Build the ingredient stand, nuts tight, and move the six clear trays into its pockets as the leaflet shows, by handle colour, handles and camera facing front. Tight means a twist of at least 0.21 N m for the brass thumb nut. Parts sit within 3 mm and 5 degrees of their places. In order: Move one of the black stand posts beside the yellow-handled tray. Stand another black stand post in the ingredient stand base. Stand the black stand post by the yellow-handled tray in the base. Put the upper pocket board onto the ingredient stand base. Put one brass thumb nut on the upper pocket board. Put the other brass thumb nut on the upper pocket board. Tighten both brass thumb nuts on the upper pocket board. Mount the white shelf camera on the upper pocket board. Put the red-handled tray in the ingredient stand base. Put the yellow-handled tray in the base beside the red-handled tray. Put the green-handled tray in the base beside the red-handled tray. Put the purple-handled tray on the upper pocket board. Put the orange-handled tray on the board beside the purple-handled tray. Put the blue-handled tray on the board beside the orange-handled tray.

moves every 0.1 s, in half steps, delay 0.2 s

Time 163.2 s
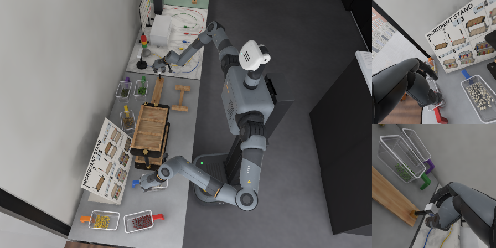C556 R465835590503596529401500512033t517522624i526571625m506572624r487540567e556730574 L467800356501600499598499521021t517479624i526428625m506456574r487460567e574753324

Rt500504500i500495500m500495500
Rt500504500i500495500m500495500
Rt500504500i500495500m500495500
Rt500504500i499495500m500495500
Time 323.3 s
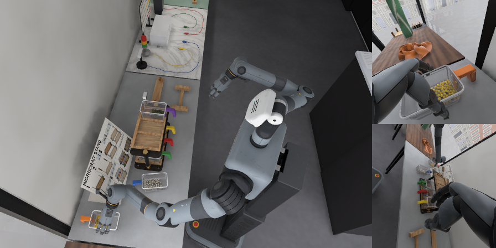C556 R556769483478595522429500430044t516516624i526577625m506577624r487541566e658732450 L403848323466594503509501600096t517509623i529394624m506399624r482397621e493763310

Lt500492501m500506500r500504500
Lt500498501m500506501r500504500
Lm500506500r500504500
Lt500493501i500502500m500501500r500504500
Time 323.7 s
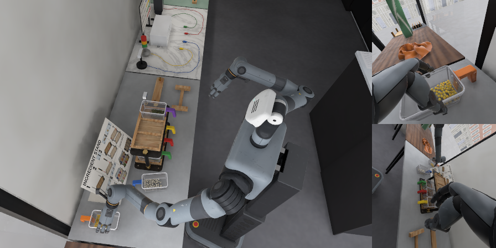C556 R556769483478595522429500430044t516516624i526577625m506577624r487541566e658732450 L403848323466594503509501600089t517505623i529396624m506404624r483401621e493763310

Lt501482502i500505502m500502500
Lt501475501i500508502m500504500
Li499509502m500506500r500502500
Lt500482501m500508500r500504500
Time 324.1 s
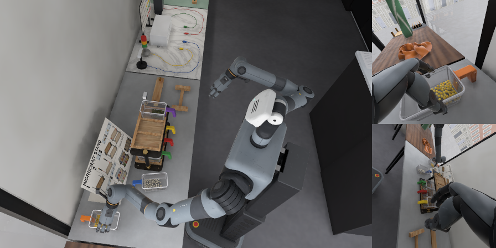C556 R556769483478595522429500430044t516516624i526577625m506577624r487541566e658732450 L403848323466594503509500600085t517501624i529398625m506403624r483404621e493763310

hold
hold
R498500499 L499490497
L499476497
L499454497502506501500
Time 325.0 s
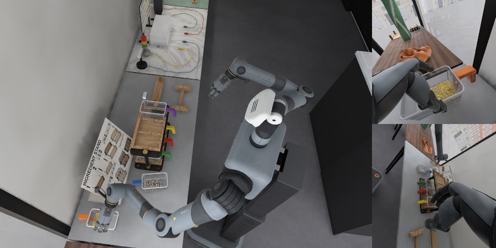C556 R556769483478595522429500430044t516516624i526577625m506577624r487541566e658732450 L403835321466594506518500598083t517501624i528400625m506404624r483404621e493759295

R501500498 L517454475501538498500
L520460477500538500500
L521466480500538500500
L523472483500538500500
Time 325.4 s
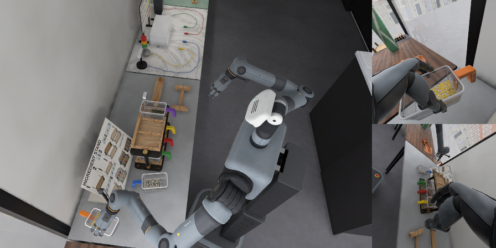C556 R556769482478595522429500430044t516516624i526577625m506577624r487541566e658732450 L407825316470594515545500589083t517501624i528400625m506404624r483404621e498751276

L526476487500536500500e522450446
L528482488500536500500t500482501i500506502r500505501e521448450
L528486491500536500500e520452456
L531492494500536500500
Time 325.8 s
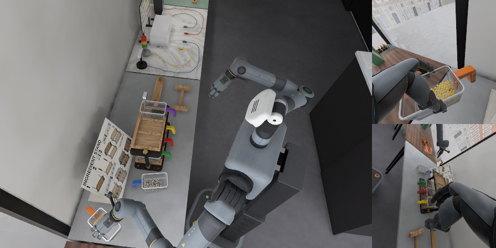C556 R556769483478595522429500430044t516516624i526577625m506577624r487541566e658732450 L413820314475594523569501573083t517501624i529399625m506404624r483404621e503741263

L531496497500538500500
L532504500503538499500i500508502m500507500r500503500
L533510503503536499500
L538518506500536500500
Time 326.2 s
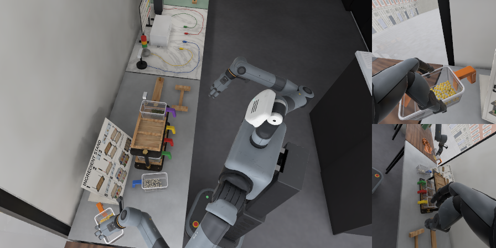C556 R556769483478595522429500430044t516516624i526577625m506577624r487541566e658732450 L421820313484594530588500547084t517501624i529399625m506404624r483404621e508733256

L542526508500536500500
L545536510500536500500
L546544512500536500500
L547554518501536498500
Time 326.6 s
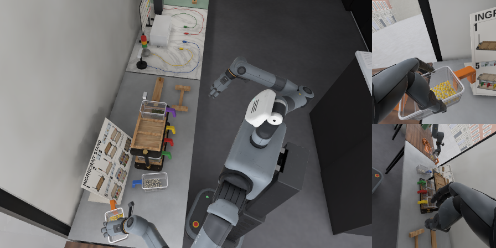C556 R556769483478595522429500430044t516516624i526577625m506577624r487541566e658732450 L430825315491594533597501525084t516501624i529399625m506404624r483404621e512732253

L547562518501536498500
L540564514500534500500i500506502r500505501
L533560512500528500500
L518544508500518500500
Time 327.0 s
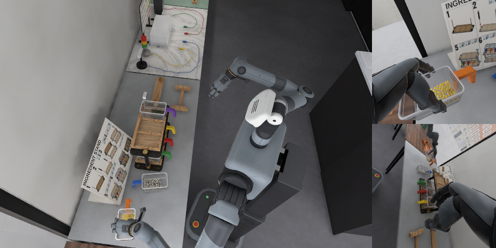C556 R556769483478595522429500430044t516516624i526577625m506577624r487541566e658732450 L440838319501594534600500497084t516501624i529398625m506404624r483404621e517740254

L507526504502512501500
L503512502i500507502r500503500
hold
hold
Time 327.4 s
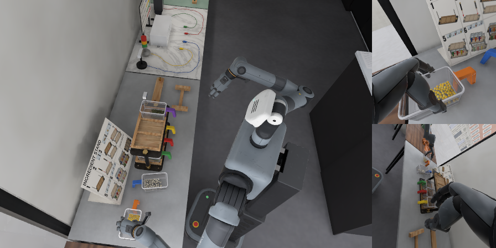C556 R556769483478595522429500430044t516516624i526577625m506577624r487541566e658732450 L443845320504594534599501487084t516501624i529399625m506404625r483404621e519747256

hold
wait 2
L500500500503500499500
L502504501506498501500
L503506502508498502500
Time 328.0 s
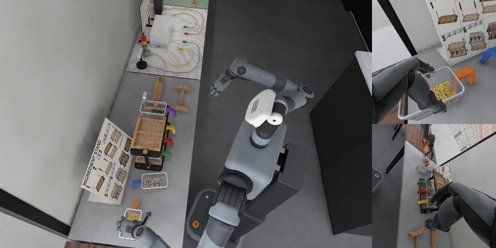C556 R556769483478595522429500430044t516516624i526577625m506577624r487541566e658732450 L442845320504593536599501487084t516501624i529399625m506404625r483404621e520747256

L504506500506498501500
L502508501
L500510500
Lt502482501i500506501r500504501
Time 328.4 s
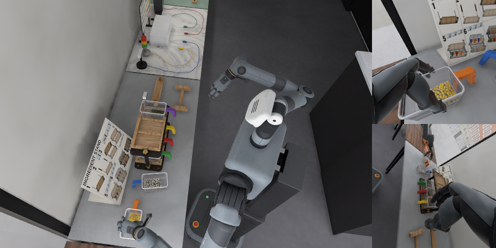C556 R556769482478595522429500430044t516516624i526577625m506577624r487541566e658732450 L443847321503592539599502488084t516501624i529399625m506404625r483404621e524752257

hold
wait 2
Lt501489501i500504501m500504500r500501500
Lt500498500i500501500m500501500r500501500
Lt500501500i500499500m500499500r500499500
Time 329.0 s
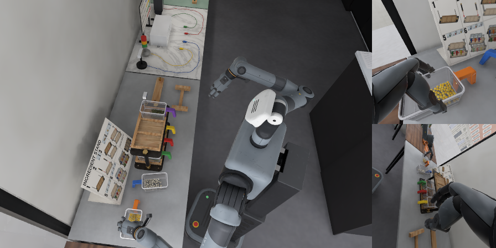C556 R556769483478595522429500430044t516516624i526577625m506577624r487541566e658732450 L443847321502592539599502489085t517502623i529398625m506404625r483405622e524752257

Lt500501500i500498499m500498500r500498500
Lt500501501i500497499m500497500r500497500
L500502500t500501501m500497500r500497500
Lt501507499i500497499m500491500r499493500
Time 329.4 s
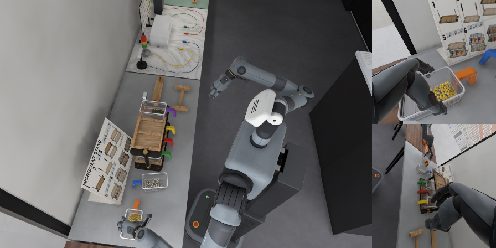C556 R556769483478595522429500430044t516516624i526577625m506577624r487541566e658732450 L443847321502592539599502489089t516506623i529398625m506403625r483403622e524752257

Lt501507498i500496499r499492500
Lt501506498i500496499m500494500r499493499
Lt500503499
Lt500499500i500499500
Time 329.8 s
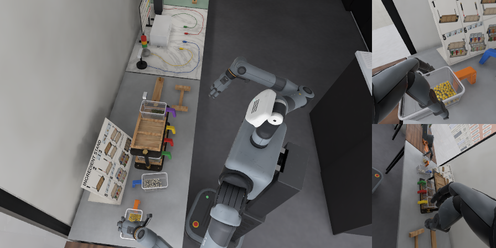C556 R556769483478595522429500430044t516516624i526577625m506577624r487541566e658732450 L443848321503592539599502488096t517514621i529394623m506394625r482394621e524752257

hold
hold
hold
hold
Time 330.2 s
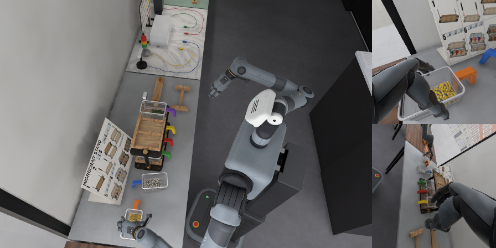C556 R556769483478595522429500430044t516516624i526577625m506577624r487541566e658732450 L443848321503592539599502489096t517513622i529394623m506393625r482393621e524752257

Li500501500
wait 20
L500490496t500493502i500504502m500501500r500502500
L500478491t500486502i499512502m500507500r501508500
L497462485t500482501i498516501m500511499r501512500
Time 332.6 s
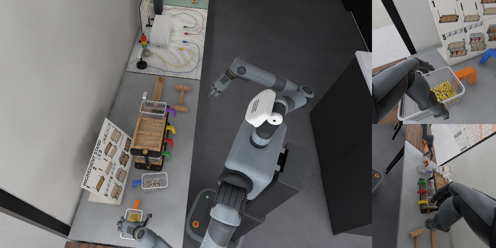C556 R556769483478595522429500430044t516516624i526577625m506577624r487541566e658732450 L443847320503592539599502489096t517511622i529395624m506394625r482394621e524752257

L496452482m500511500r501512500
L499450495495500501500t499500500i500496500m500501500r500502500
L503452515490500501500t499493501i500497501m500502501r500503501e460434489
L506450547483502502500t499486501i500503501m500505500r500504501
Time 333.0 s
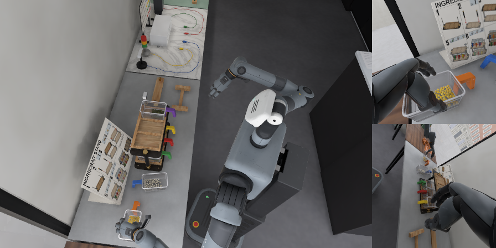C556 R556769482478595522429500430044t516516624i526577625m506577624r487541566e658732450 L443838318502593537599502489080t518501623i528408625m506400624r483401620e522742252

L506450570476500502500t500478501i499510501m500506500
L510458584470500504500r500504501
L513466590466500504500t500481499i500506499m500505500r500505501
L513480586465500501500t500484499i500504499m500506500
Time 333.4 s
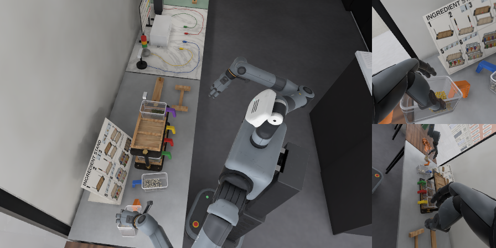C556 R556769483478595522429500430044t516516624i526577625m506577624r487541566e658732449 L444828330500598521599503489071t518495624i527413626m506403625r482397620e508730255

L511492573465500501500m500507500r500506502
L509504561464502503500t499485499m500508500
R500500500 L504512550464502503500
L501518542466500504500t499482499i500503500m500511500r501506502
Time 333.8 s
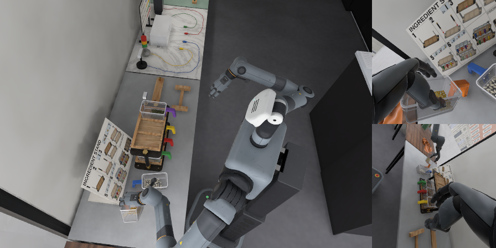C556 R556769483478595522429500430044t516516624i526577625m506577624r487541566e658732449 L446826345498600494599501488068t518493624i527417625m506402624r482396620e498739267

L503528536469500503500
L503536527477500501500t503482499i500503500
L499540518485500498500r500505501
L499542506t505482499
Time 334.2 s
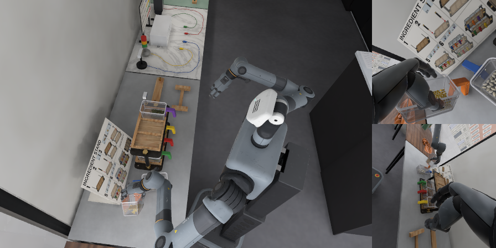C556 R556769483478595522429500430044t516516624i526577625m506577624r487541566e658732449 L447829352496595471599501488067t514494624i527420625m506402624r482395621e493748280

L499538497e501512510
L501528494e501506503
Le502504501
hold
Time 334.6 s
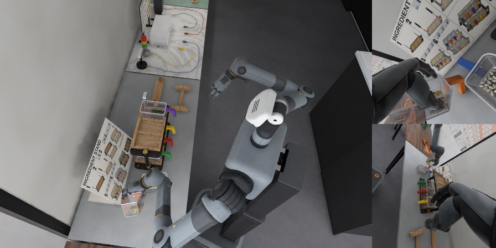C556 R556769483478595522429500430044t516516624i526577625m506577624r487541566e658732450 L446833352496595468599500488067t515494623i527420625m506401624r482395621e492751283

Lt505482500
hold
hold
hold
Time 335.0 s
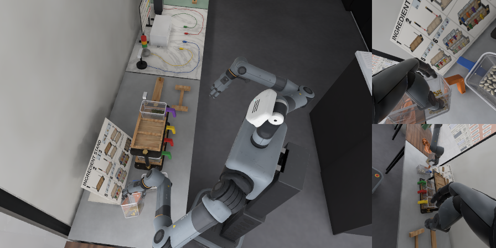C556 R556769483478595522429500430044t516516624i526577625m506577624r487541566e658732450 L446833352496595469599500488067t515494623i527420625m506401624r482395621e492750283

L500514496504500500500
L503514490510498503500t506482499m499512500r500505501
L506514481518494505500
L509514473524494507500
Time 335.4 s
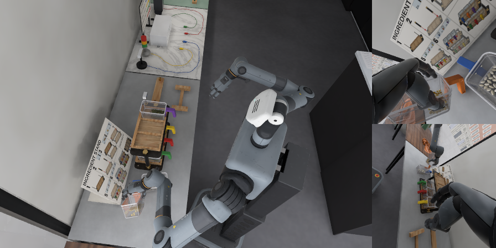C556 R556769483478595522429500430044t516516624i526577625m506577624r487541566e658732450 L447833351495596471599502488067t516494624i527420625m506401624r482395621e493750281

L509514468527492509500
L512514467529492510500t502483499m499512500r500505501
L512514470529492510500t498484499m499513500
L514514471528492511500t497484497i499508498m500511499
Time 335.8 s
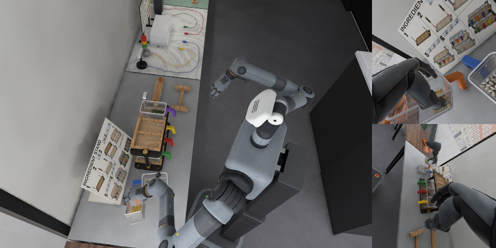C556 R556769483478595522429500430044t516516624i526577625m506577624r487541566e658732449 L449835346490599489599509495053t521483623i527420625m506409624r483399621e499748272

R500500500 L517514470528492511500t498487497i499510498m500510499r500501500
L515512474523494508500t497508501i500502500m500503500r500503499
Li500497501m500504501r501509499
L499502497502498501500m500503501r502518500
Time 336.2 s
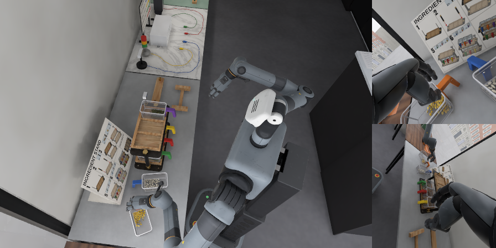C556 R556769483478595522429500430044t516516624i526577625m506577624r487541566e658732450 L452838340483598508599517503030t518470621i526428624m506420624r483402621e506747265

L498502503
R502500501 Lr501512500
L500500500r501506500
hold
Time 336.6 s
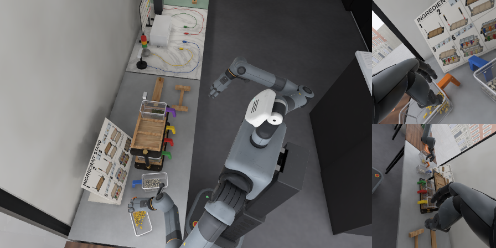C556 R556769483478595522429500430044t516516624i526577625m506577624r487541566e658732450 L452838340483598508598517504043t516483623i526424625m506423625r484420621e507748265

R500500500
hold
hold
R500500500 L499492502
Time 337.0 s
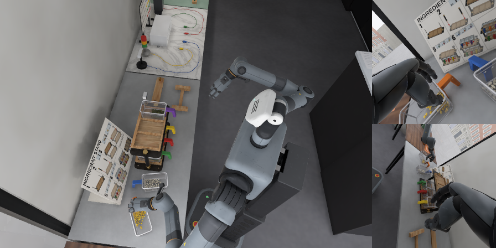C556 R556769483478595522429500430044t516516624i526577625m506577624r487541566e658732450 L452838340483598508598517504043t516483623i526424625m506423625r485423621e507748265

L499480502498498499500
L491470511491492495500
L484464523484486491500
L477468537481480489500
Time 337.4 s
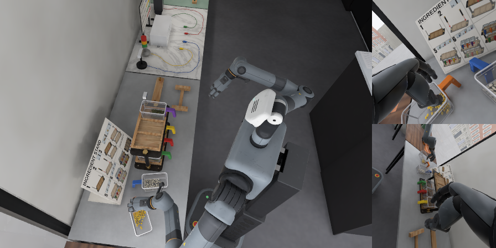C556 R556769482478595522429500430044t516516624i526577625m506577624r487541566e658732450 L451835341484599505599516506043t516483623i526424625m506423625r485423621e505747265

L471478543476476486500
L470490545475476483500
L473500544475476483500e458530589
L477512537478478483500
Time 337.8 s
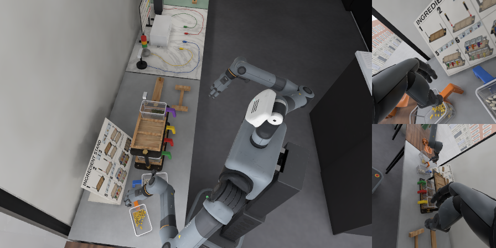C556 R556769483478595522429500430044t516516624i526577625m506577624r487541566e658732449 L445830350497599485597507523043t516483623i526424625m506423625r485423621e498753278

L480522528481482485500
L488526516486486488500
L496522507491490492500
L497512501
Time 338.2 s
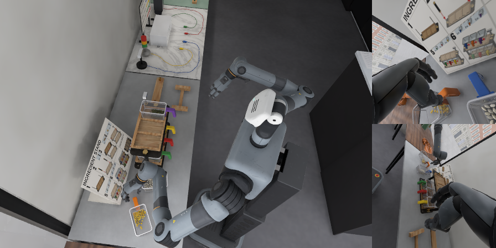C556 R556769483478595522429500430044t516516624i526577625m506577624r487541566e658732449 L442834354509596473594500534043t516483623i526424625m506423625r485423621e492758295

hold
hold
hold
L501508498
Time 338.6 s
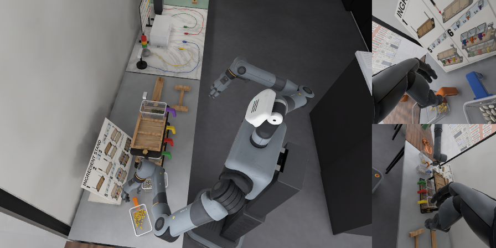C556 R556769483478595522429500430044t516516624i526577625m506577624r487541566e658732449 L441835354511595472594500535043t516483623i526424625m506423625r485423621e492759297

L500516496
L502528492
L504536489
L503542486
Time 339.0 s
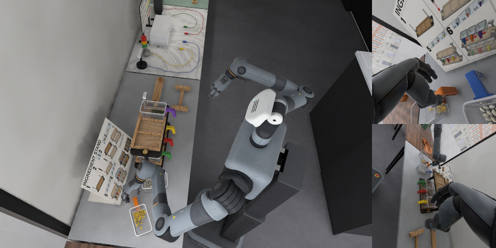C556 R556769483478595522429500430044t516516624i526577625m506577624r487541566e658732449 L441839353511595472594500535043t516483623i526424625m506423625r485423621e493760297

L502540488500500500500
L503530490
L503518495
L502508497
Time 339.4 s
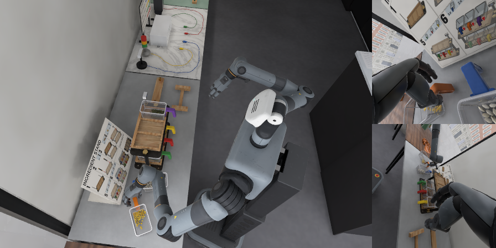C556 R556769483478595522429500430044t516516624i526577625m506577624r487541566e658732449 L442847351511595472593500536043t516483623i526424625m506423625r485423621e495762298

hold
L500500500
hold
Lt500498500i500503500m500503500r500503500
Lt500496500i499505500m500505500r500505500
Li499505500m500505500r500505500
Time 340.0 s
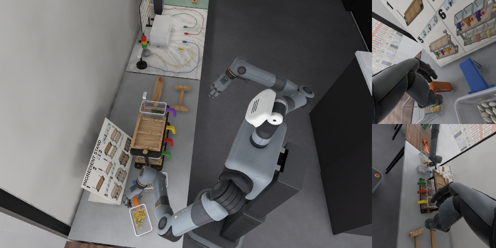C556 R556769483478595522429500430044t516516624i526577625m506577624r487541566e658732449 L442848350511595472593500536043t516483623i526424625m506423625r485423621e495763298

Lt500496500i499506500m500505500r500506500
Lt500496500i499506500m500505500r500506500
Lt500496500i499506500m500505500r501506500
Lt500496500i499506500m500505500r501506500
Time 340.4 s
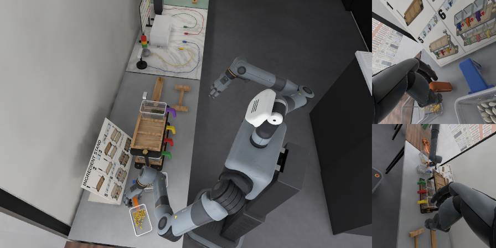C556 R556769483478595522429500430044t516516624i526577625m506577624r487541566e658732449 L442848350511595472593500536033t516479623i526430625m506430625r485429621e495763298

Lt500496500i499506500m500505500r501506500
Lt500496500i499506500m500505500r501506500
Lt501500500i500501500m500505500r501506500
Lm500505500r500503500
